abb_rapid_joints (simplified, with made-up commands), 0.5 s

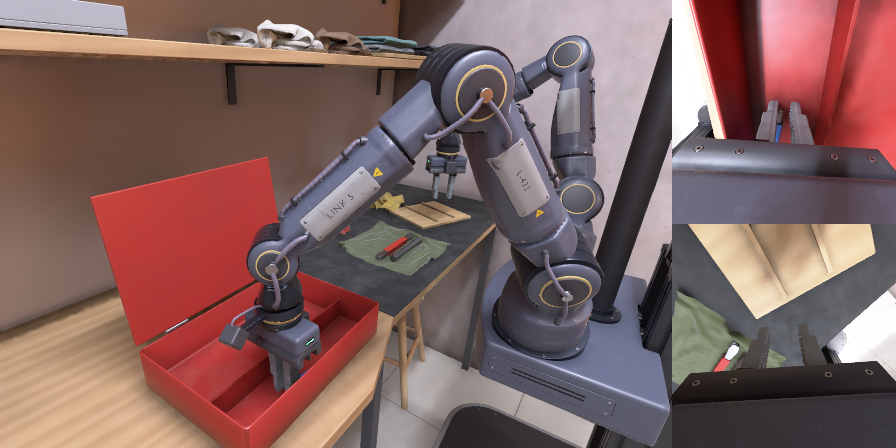R joints -9 14 -18 107 -18 58 52, 407 -291 116, 0 0 -100, -77 -64 0, 34. L joints 25 26 -22 95 -10 49 48, 363 509 17, -5 0 -100, 100 -8 -5, 14. Torso joints 441. Base. Camera 57 845 471, 51 -77 -38, -83 -56 2
T_ROB_R: MoveAbsJ [-9.3,14.1,-17.5,107.1,-18.4,58.2,52.4], v10, fine, tool0;
T_ROB_R: g_MoveTo 34.4;
T_ROB_L: MoveAbsJ [24.8,26.4,-21.7,94.7,-9.5,49.0,48.2], v10, fine, tool0;
T_ROB_L: g_MoveTo 14.2;
Set_torso [440.9];
Set_base [0.0,0.0,0.0];

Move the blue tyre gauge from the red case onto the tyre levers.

T_ROB_L: MoveAbsJ [26.1,25.8,-20.2,95.4,-8.0,46.4,45.3], v20, fine, tool0;
Set_base [0.0,-0.2,0.0];
